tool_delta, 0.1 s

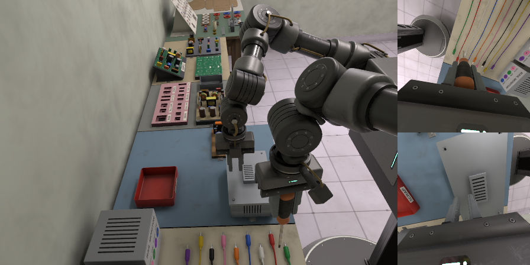R 51 665 673, 1 100 1, 100 -1 -4, 20. L 124 510 386, 0 100 0, -99 0 -14, 29. Camera 782, -6 61 79, 100 10 0

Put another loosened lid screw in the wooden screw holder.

R444492502500500500500 L500500500500500500471
